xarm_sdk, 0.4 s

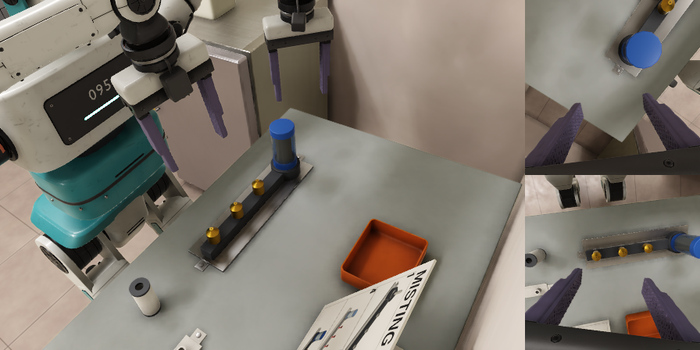R 371 -3 257, 3 11 -99, 29 95 12, 88. L 374 316 170, 0 0 -100, -74 -67 0, 88. Base. Camera 798 -348 695, -46 54 -70, 82 56 -10
right.set_servo_cartesian([371.4, -3.1, 256.6, 173.3, -0.1, 163.1])
right.set_gripper_position(584)
left.set_servo_cartesian([373.7, 315.9, 169.5, -179.9, 0.3, -47.7])
left.set_gripper_position(584)
base.move(0.0, 0.0, 0.0)

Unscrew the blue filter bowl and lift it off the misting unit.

right.set_servo_cartesian([369.2, 6.9, 236.1, 167.6, -3.9, 148.0])
right.set_gripper_position(394)
left.set_servo_cartesian([374.9, 286.5, 169.6, -179.8, 0.1, -92.1])
left.set_gripper_position(538)
base.move(-0.1, 0.0, 0.0)
